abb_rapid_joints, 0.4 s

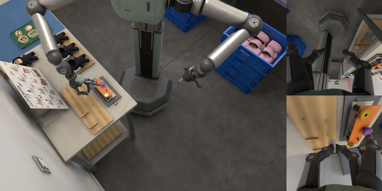R joints 77 61 -102 101 -48 4 -20, 509 -248 927, 11 40 -91, -85 51 12, 0, tips 0 -9 144, 23 85 142, 0 6 146, -23 84 143. L joints 76 82 -103 123 -68 8 -89, 279 324 945, -25 -32 -91, 79 -61 0, 44, tips 0 31 144, 23 -101 131, 0 -30 146, -23 -102 129. Torso joints 855. Base. Camera 1008 266 2175, -41 -12 -91, -24 97 -1
T_ROB_R: MoveAbsJ [77.2,60.9,-102.2,101.4,-48.2,3.9,-19.5], vmax, fine, tool0;
T_ROB_R: g_MoveTo 0.0;
T_ROB_R: Set_thumb [0.0,-8.9,143.7];
T_ROB_R: Set_index [23.0,85.0,142.2];
T_ROB_R: Set_middle [0.0,6.4,146.5];
T_ROB_R: Set_ring [-23.0,83.9,142.6];
T_ROB_L: MoveAbsJ [75.7,82.2,-103.1,123.3,-67.6,7.5,-89.5], vmax, fine, tool0;
T_ROB_L: g_MoveTo 43.7;
T_ROB_L: Set_thumb [0.0,31.4,144.5];
T_ROB_L: Set_index [23.0,-100.6,131.1];
T_ROB_L: Set_middle [0.0,-30.0,146.2];
T_ROB_L: Set_ring [-23.0,-102.2,129.1];
Set_torso [855.5];
Set_base [0.0,0.0,0.0];

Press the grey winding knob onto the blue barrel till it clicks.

T_ROB_R: MoveAbsJ [75.9,59.5,-101.0,116.8,-47.9,-7.9,-7.0], vmax, fine, tool0;
T_ROB_R: Set_thumb [0.0,22.6,121.8];
T_ROB_R: Set_index [23.0,81.2,143.7];
T_ROB_R: Set_middle [0.0,-39.6,105.7];
T_ROB_R: Set_ring [-23.0,80.9,144.1];
T_ROB_L: MoveAbsJ [75.8,82.2,-103.0,123.4,-67.8,7.6,-89.4], vmax, fine, tool0;
T_ROB_L: g_MoveTo 43.6;
T_ROB_L: Set_thumb [0.0,30.9,144.4];
T_ROB_L: Set_index [23.0,-102.7,129.0];
T_ROB_L: Set_middle [0.0,-29.4,146.2];
Set_base [0.1,0.0,0.0];
